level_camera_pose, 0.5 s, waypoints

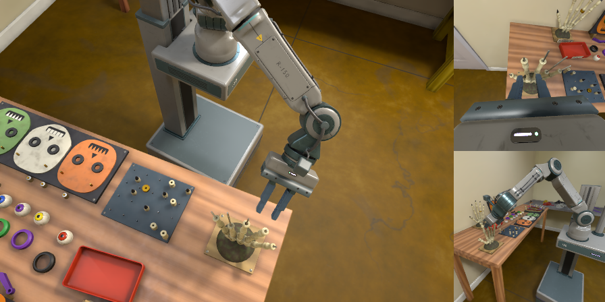R 113 666 213, -39 69 -61, -91 -21 35, 27. Base. Camera 871, 3 88 48, 100 -3 0
R528666303461569439409479535027 B500500500

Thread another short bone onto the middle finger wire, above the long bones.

R491687331469571437407492537027
